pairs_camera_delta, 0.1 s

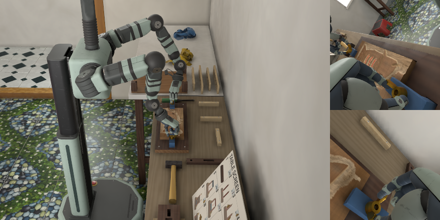R 37 122 1907, 0 83 55, 99 10 -14, 13, tips 3 20 103, 16 56 105, 5 36 62, -8 34 56. L 46 -58 2182, 1 85 53, 31 -51 80, 13, tips 22 -22 104, 12 -59 105, 5 -36 62, -8 -34 55. Base. Camera 1217, 0 -84 -54

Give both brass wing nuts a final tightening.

R: position x=-1 y=+1 z=-3 rotation rx=-0.8 ry=+5.9 rz=+3.8 grip=-13 thumb thumb_x=+11 thumb_y=+5 thumb_z=+1 index index_x=-3 index_y=-1 index_z=+0 middle middle_x=+0 middle_y=+0 middle_z=+0 ring ring_x=+0 ring_y=+0 ring_z=-1 | L: position x=-7 y=+0 z=+2 rotation rx=+0.3 ry=+5.6 rz=+4.2 grip=-4 thumb thumb_x=-13 thumb_y=-2 thumb_z=-1 index index_x=+1 index_y=+5 index_z=-1 middle middle_x=+0 middle_y=+0 middle_z=+0 ring ring_x=+0 ring_y=+0 ring_z=+0 | base forward=+0 left=+0 turn_left=+0.0
